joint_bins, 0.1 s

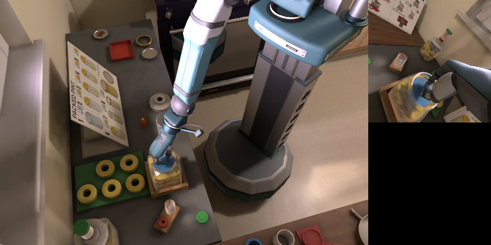R joints 0 65 98 -19 0, 637 19 930, 0 0 -100, 100 1 0, 7, tips 16 31 124, 15 61 126, 7 45 62. Torso joints 870. Base. Camera 868 432 1828, -36 -44 -82, -76 65 -2

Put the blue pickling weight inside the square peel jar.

128 130 127 127 128 0 128 128 128 128 128 128 128 128 128 128 128 128 128
